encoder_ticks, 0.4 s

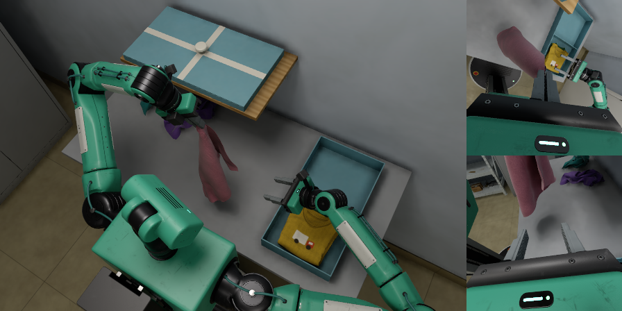R joints 92 73 -89 134 133 -40 -48, 405 -127 260, -1 88 -47, 100 1 0, 59. L joints 119 39 -59 117 120 -97 -70, 377 93 506, 25 -37 -89, 25 -87 43, 2. Torso joints 585. Base. Camera -96 -393 1452, 39 32 -86, 52 -85 -8
3096,2873,1030,3572,3564,1588,1499,59,3401,2495,1376,3382,3418,947,1250,2,585,0,0,2048

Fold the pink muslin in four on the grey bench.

3085,2863,1017,3566,3610,1628,1446,55,3422,2493,1355,3384,3425,965,1402,0,584,0,0,2048
